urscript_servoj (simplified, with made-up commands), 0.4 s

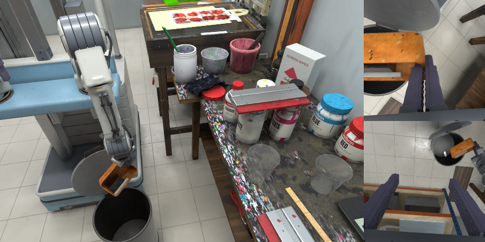R joints -36 0 90 0 89 36, 545 10 1008, 0 0 -100, 0 100 0, 80. L joints 15 49 124 -9 33 40, 509 269 577, -42 -3 -90, -67 68 29, 2. Torso joints 491. Camera 1087 389 1285, -73 12 -67, 18 98 -2
right: servoj([-0.6363, 0.0047, 1.5767, -0.0008, 1.5594, 0.6364])
right: rq_move(0)
left: servoj([0.2692, 0.8487, 2.1565, -0.1494, 0.5743, 0.7008])
left: rq_move(248)
set_torso([0.491])

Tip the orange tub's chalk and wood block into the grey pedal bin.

left: servoj([0.2967, 1.1752, 1.7809, 0.0670, 0.9582, 0.5204])
left: rq_move(255)
